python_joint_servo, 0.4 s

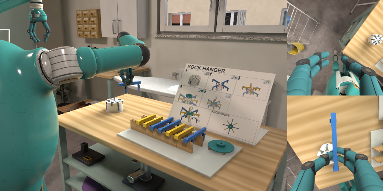R joints 83 60 -56 74 -93 104 -14, 541 -315 156, -5 -4 -100, -70 -71 6, 4, tips 0 -11 145, 12 10 146, -12 10 146. L joints 119 47 -69 67 -70 114 -38, 491 128 386, 0 0 -100, 0 -100 0, 30, tips 0 24 146, 12 -23 147, -12 -23 147. Torso joints 482. Base. Camera -675 -609 453, 95 15 -28, 16 -99 0
right.servo_j([1.445, 1.040, -0.980, 1.286, -1.627, 1.816, -0.244])
right.gripper.move(0.004)
right.move_thumb(0.000, -0.011, 0.145)
right.move_index(0.012, 0.010, 0.146)
right.move_middle(-0.012, 0.010, 0.146)
left.servo_j([2.085, 0.828, -1.199, 1.173, -1.230, 1.982, -0.667])
left.gripper.move(0.030)
left.move_thumb(0.000, 0.024, 0.146)
left.move_index(0.012, -0.023, 0.147)
left.move_middle(-0.012, -0.023, 0.147)
torso.move(0.482)
base.move(0.000, 0.000, 0.000)

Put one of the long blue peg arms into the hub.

right.servo_j([1.412, 0.922, -1.026, 1.132, -1.697, 1.707, -0.283])
right.gripper.move(0.000)
right.move_thumb(0.000, 0.013, 0.132)
right.move_index(0.012, -0.009, 0.137)
right.move_middle(-0.012, -0.008, 0.137)
left.servo_j([2.086, 0.829, -1.198, 1.173, -1.229, 1.982, -0.667])
left.gripper.move(0.029)
